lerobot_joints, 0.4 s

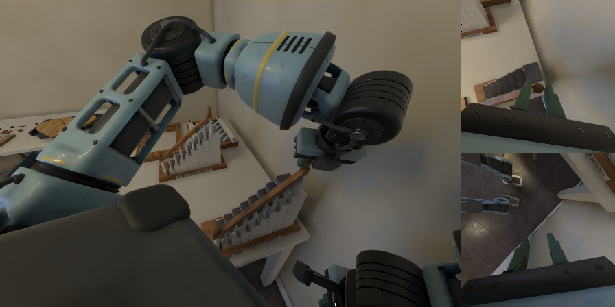R joints 151 2 -136 127 -75 36 164, 325 -55 151, 0 -1 -100, 89 45 -1, 34. L joints 144 23 -106 107 -92 91 -68, 509 122 349, 41 27 -87, 54 -84 -1, 25. Torso joints 435. Base. Head 44 38. Camera 161 60 608, 57 55 -62, 69 -72 0
{"right_j1.pos": 150.8, "right_j2.pos": 1.5, "right_j3.pos": -136.1, "right_j4.pos": 126.8, "right_j5.pos": -74.7, "right_j6.pos": 36.3, "right_j7.pos": 164.4, "right_grip.pos": 31, "left_j1.pos": 143.7, "left_j2.pos": 23.2, "left_j3.pos": -105.8, "left_j4.pos": 107.4, "left_j5.pos": -91.7, "left_j6.pos": 91.3, "left_j7.pos": -67.6, "left_grip.pos": 23, "t1.pos": 434.8, "forward.pos": 0.0, "left.pos": 0.0, "turn_left.pos": 0.0, "pan.pos": 43.9, "tilt.pos": 38.0}

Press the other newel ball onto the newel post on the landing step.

{"right_j1.pos": 150.8, "right_j2.pos": 1.5, "right_j3.pos": -136.1, "right_j4.pos": 126.8, "right_j5.pos": -74.7, "right_j6.pos": 36.3, "right_j7.pos": 164.4, "right_grip.pos": 31, "left_j1.pos": 143.8, "left_j2.pos": 23.2, "left_j3.pos": -105.7, "left_j4.pos": 107.3, "left_j5.pos": -91.5, "left_j6.pos": 91.5, "left_j7.pos": -67.7, "left_grip.pos": 28, "t1.pos": 434.8, "forward.pos": 0.0, "left.pos": 0.0, "turn_left.pos": 0.0, "pan.pos": 43.9, "tilt.pos": 38.0}
